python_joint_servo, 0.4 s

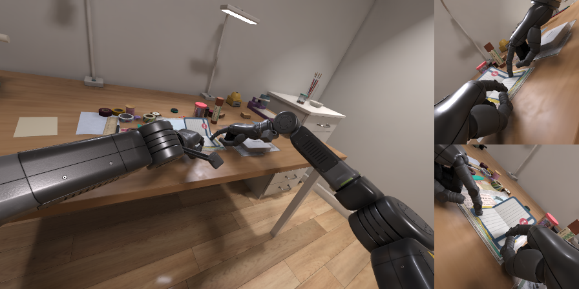R joints 122 60 -77 66 107 -56 -28, 751 -409 747, 22 12 -97, 85 46 25, 0, tips 33 78 94, 29 110 121, 6 40 64, -10 37 59, -22 38 55. L joints 125 -9 -90 60 57 -39 48, 718 -258 742, 28 -32 -91, -70 57 -42, 0, tips 33 -78 95, 29 -110 121, 5 -41 64, -10 -37 58, -22 -37 54. Torso joints 11. Camera 343 -52 1046, 70 -53 -48, -46 -85 27
right.servo_j([2.126, 1.056, -1.349, 1.155, 1.867, -0.980, -0.487])
right.gripper.move(0.000)
right.move_thumb(0.033, 0.078, 0.094)
right.move_index(0.029, 0.110, 0.121)
right.move_middle(0.006, 0.040, 0.064)
right.move_ring(-0.010, 0.037, 0.059)
right.move_little(-0.022, 0.038, 0.055)
left.servo_j([2.189, -0.158, -1.569, 1.043, 0.992, -0.684, 0.845])
left.gripper.move(0.000)
left.move_thumb(0.033, -0.078, 0.095)
left.move_index(0.029, -0.110, 0.121)
left.move_middle(0.005, -0.041, 0.064)
left.move_ring(-0.010, -0.037, 0.058)
left.move_little(-0.022, -0.037, 0.054)
torso.move(0.011)

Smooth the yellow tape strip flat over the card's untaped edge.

right.servo_j([2.127, 1.052, -1.353, 1.151, 1.862, -0.987, -0.488])
right.move_thumb(0.033, 0.078, 0.095)
right.move_index(0.029, 0.106, 0.123)
left.servo_j([2.216, -0.112, -1.548, 1.111, 1.004, -0.721, 0.850])
left.move_index(0.029, -0.109, 0.121)
left.move_little(-0.022, -0.038, 0.054)
